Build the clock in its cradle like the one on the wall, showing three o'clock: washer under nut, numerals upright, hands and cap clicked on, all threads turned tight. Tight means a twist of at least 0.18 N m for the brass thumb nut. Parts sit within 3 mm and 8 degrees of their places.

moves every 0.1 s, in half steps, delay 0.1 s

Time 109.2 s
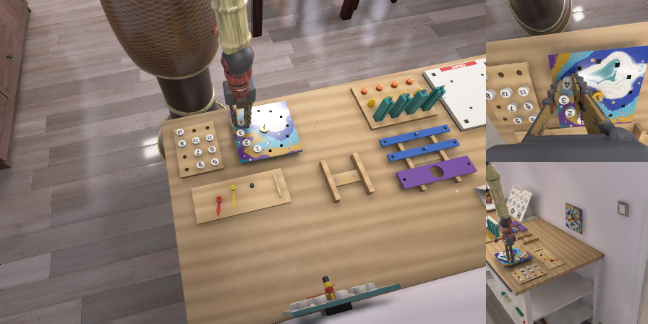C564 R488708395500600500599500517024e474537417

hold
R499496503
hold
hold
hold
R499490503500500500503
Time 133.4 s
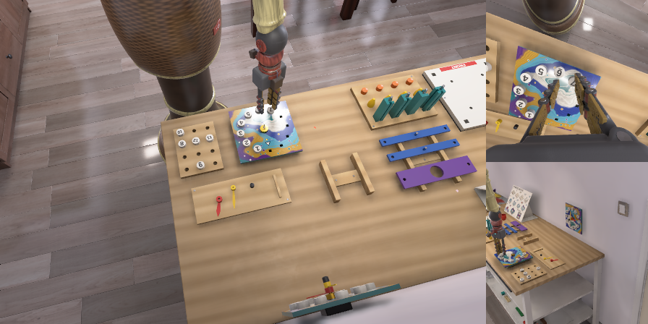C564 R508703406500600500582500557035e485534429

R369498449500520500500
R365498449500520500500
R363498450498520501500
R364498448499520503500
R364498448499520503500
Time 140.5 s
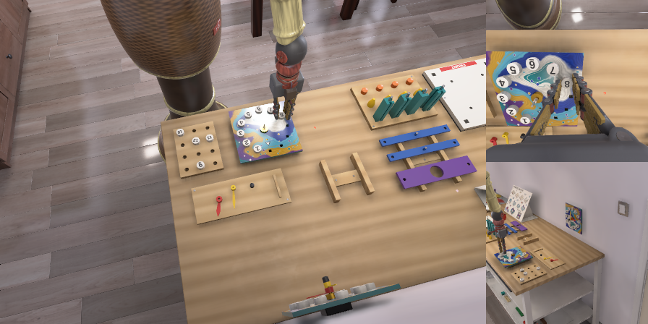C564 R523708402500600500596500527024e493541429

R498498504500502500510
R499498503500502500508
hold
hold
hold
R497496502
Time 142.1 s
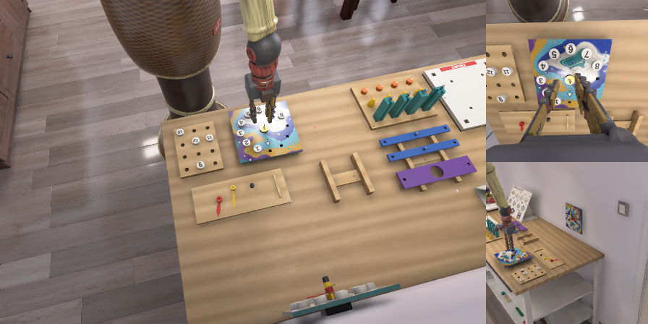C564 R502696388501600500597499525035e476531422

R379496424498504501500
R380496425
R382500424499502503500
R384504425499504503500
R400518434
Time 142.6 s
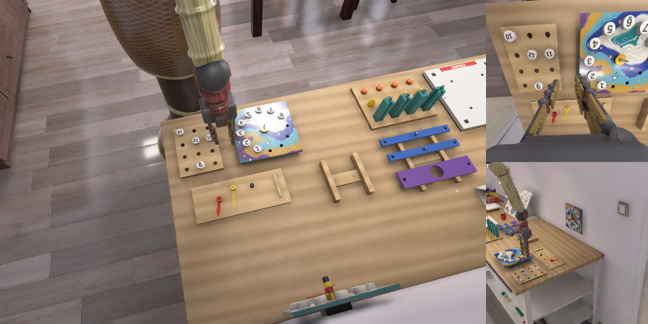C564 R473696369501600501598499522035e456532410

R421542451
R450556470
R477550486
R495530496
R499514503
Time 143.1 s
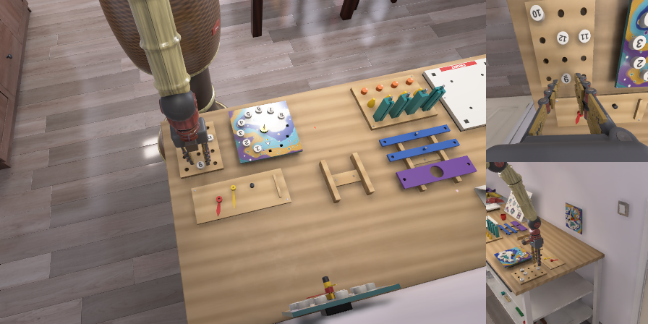C564 R456706357500600501598499521035e446541401

R499504503
hold
hold
hold
hold
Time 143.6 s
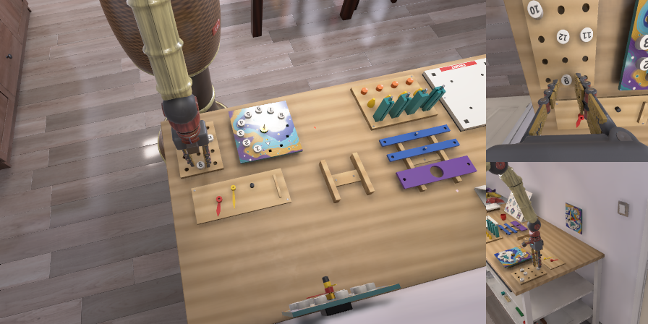C564 R455708357500600500598500521035e446543400

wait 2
R497506502
R496516500
R496524500
R497522499499502498481
R498514501
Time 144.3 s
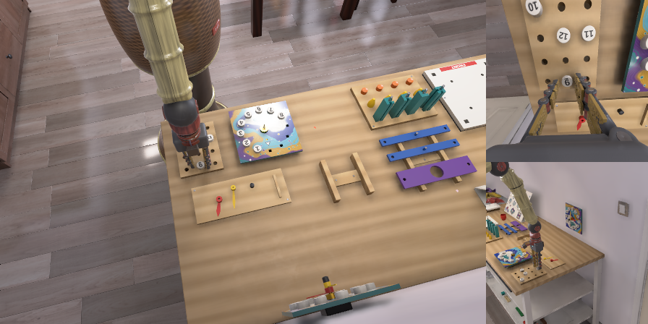C564 R455711357500600500598500521035e446546399

hold
hold
hold
R499496503
hold
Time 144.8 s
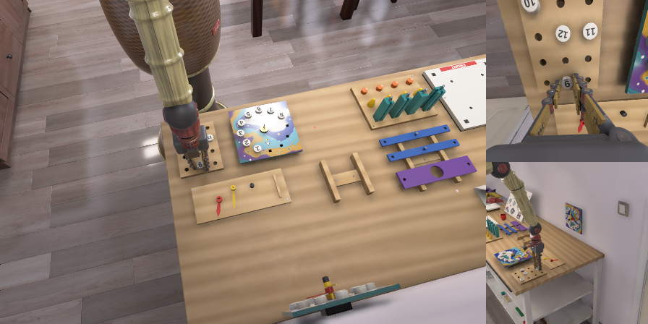C564 R455713357500600500598500520025e446548398

hold
R499494503
R499478503
R503458505
R520428513
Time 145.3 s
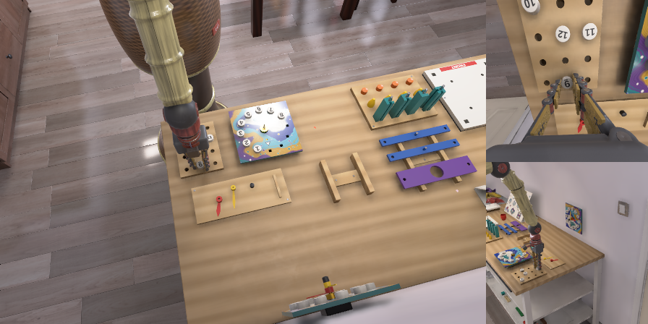C564 R455712357500600500598500520024e446547398

R543412527501502502500
R577414541501506502500
R603436552500508500500
R620466563502508499500
R625486564502508499500
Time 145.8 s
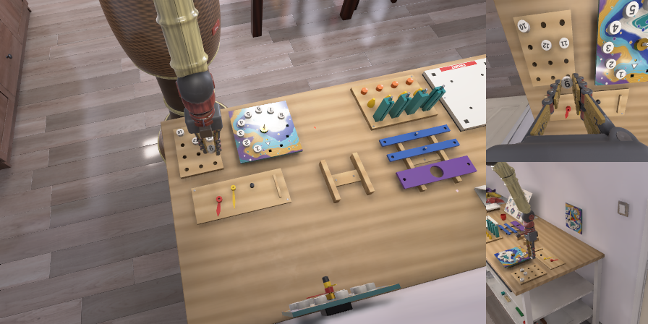C564 R469695364500600499599500517024e454532409

R626498566502508499500
R625498564501510497500
R626498566501510497500
R626498566501510497500
R623500565502508499500
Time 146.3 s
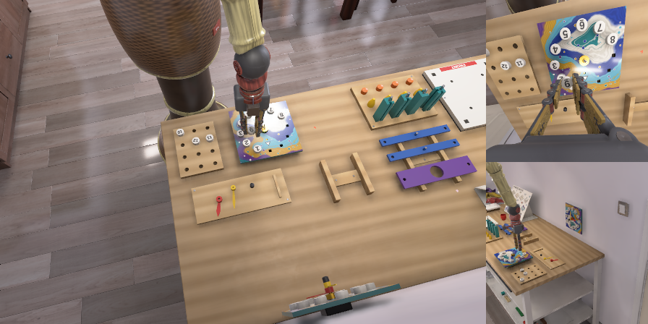C564 R500693379499600499600501509024e474531419

R617506563502508499500
R595526551501506497500
R569546536501504497500
R535550520
R513538508501502497500
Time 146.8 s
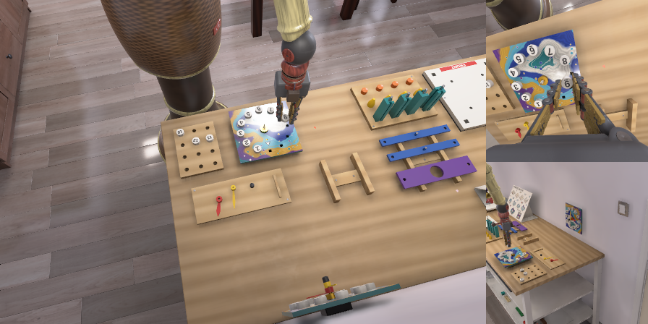C564 R526698392499600499600501503024e490537427

R499520503
R498508504
R499500503
hold
hold
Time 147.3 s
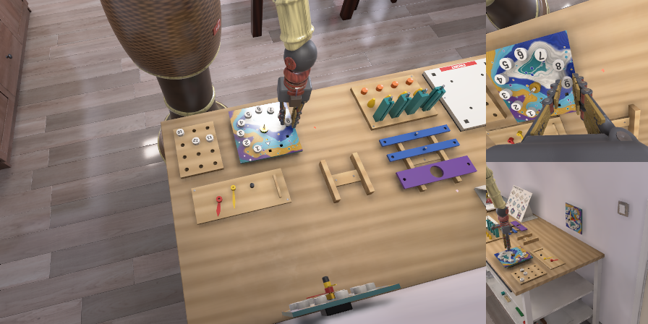C564 R528704392500600500600500503024e493542426

hold
hold
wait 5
R498500501500502500500
R500502500
R500506500500502500500
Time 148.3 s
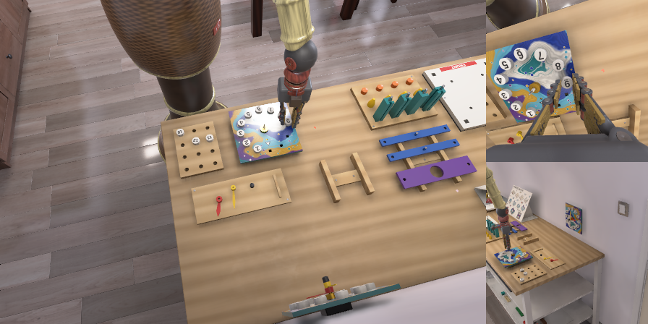C564 R528705392500600500600500502024e493542426

R498508501
R498512504
R499510503
R499506503
hold
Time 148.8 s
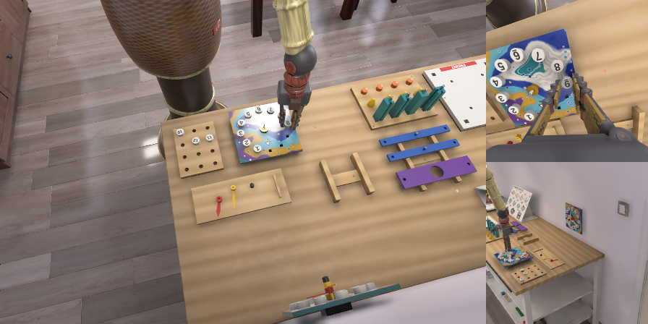C564 R528708392500600500600500501024e494544425

hold
hold
R498496501500500500510
R498496501500500500508
hold
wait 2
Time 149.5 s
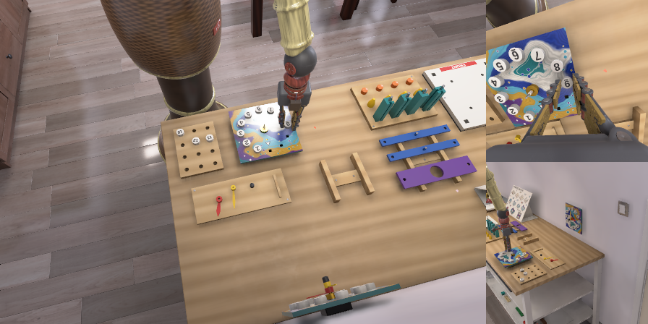C564 R528708392500600500600500501029e494545425

hold
R498488504500500500503
R498470504
R489450502
R471434500
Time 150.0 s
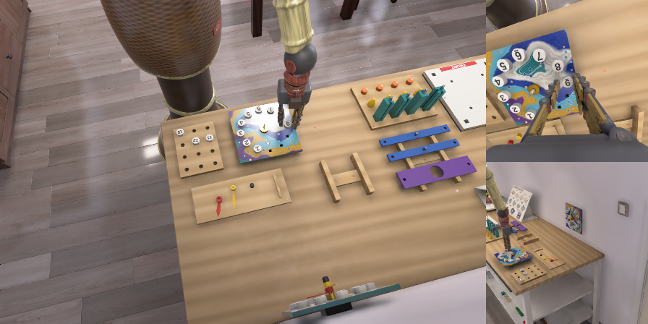C564 R528705392500600500600500501032e493543425

R436442501
R403462498
R376486497
R364496495
R359498496
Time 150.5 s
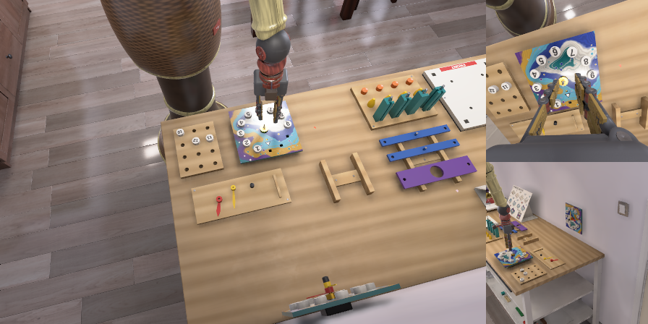C564 R507696391501600500600499501035e481531425

R357498497
R357498497
R357498497
R359498496
R356498495
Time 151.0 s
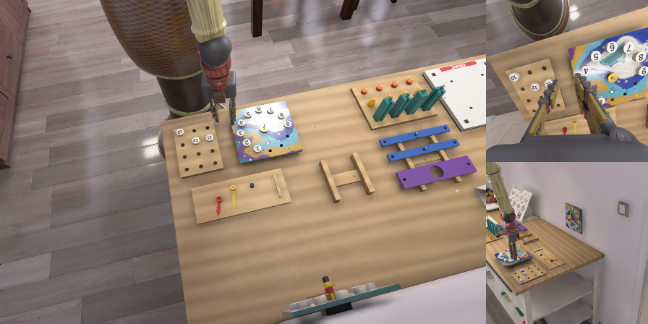C564 R472696390501600500600499501035e461527419

R359500496
R362506497
R382522498499502503500
R408544498
R442556499
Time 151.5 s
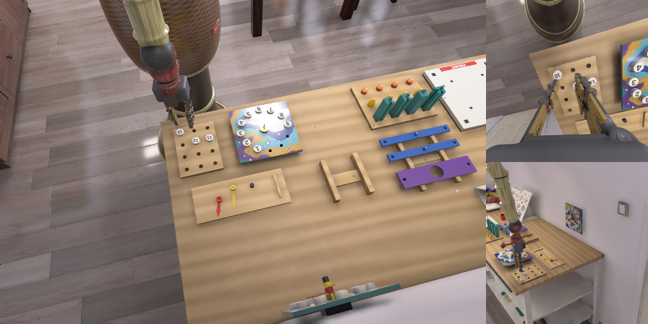C564 R440699389501600500600499500035e438527413

R472550501
R492532498
R498514501
R498504501
hold
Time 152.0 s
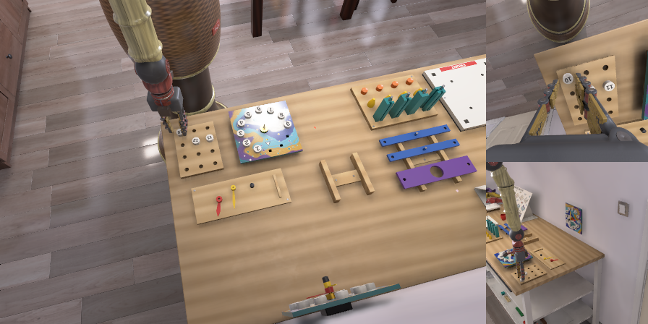C564 R435708388500600500600500500035e433536407

hold
hold
hold
R500506504
R503516508
R503522508
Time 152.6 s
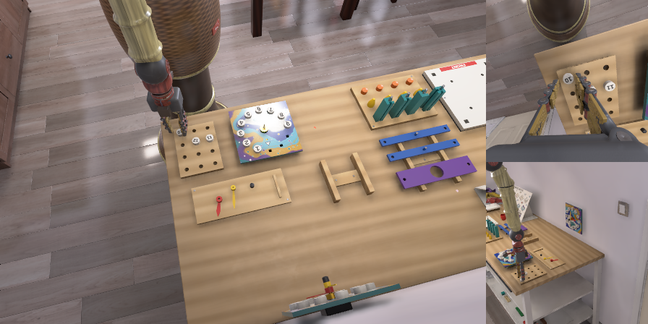C564 R434709388500600500600500500035e433537407

R500520504499500498481
R498512501
Re501506483
hold
hold
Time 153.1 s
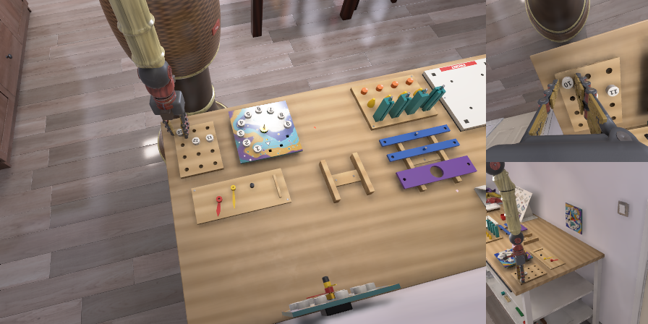C564 R435713389500600500600500500034e433541406

hold
hold
hold
R499494503
R499480503500500500490
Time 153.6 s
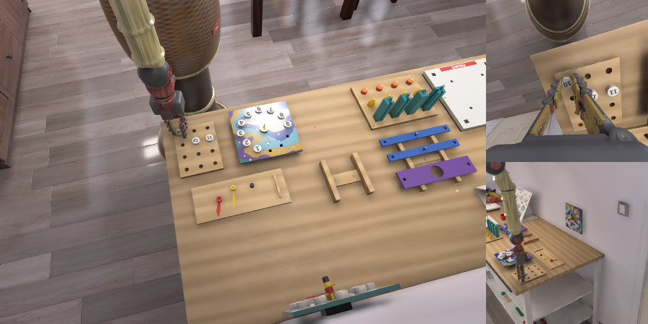C564 R435713389500600500600500500024e433541405

R504460502
R522432500
R547412498500502500500
R582416497500504500500
R611436495500506500500
